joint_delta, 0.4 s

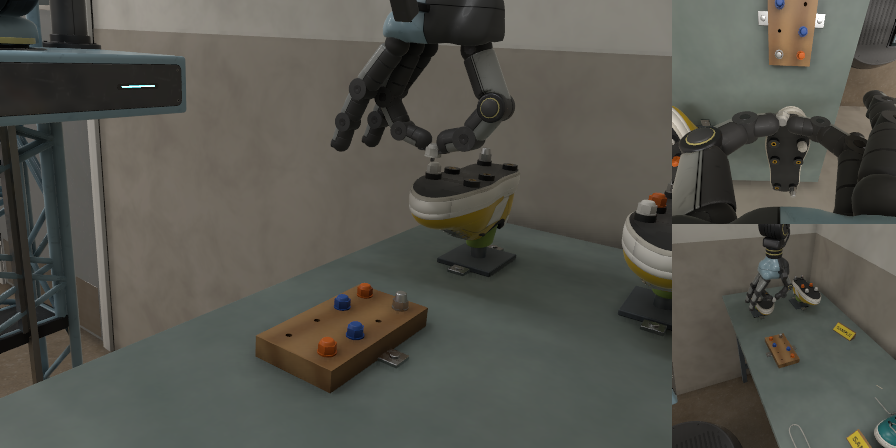R joints 1 27 29 119 -20 39 -135, 573 216 987, 0 0 -100, -100 8 0, 8, tips 0 -18 158, 30 101 173, 0 13 160, -30 100 174. Torso joints 525. Camera 819 -349 1083, -52 80 -30, 83 55 6

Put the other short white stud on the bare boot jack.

R537580634432379565186492t500503499i500500500m500495498r500500500
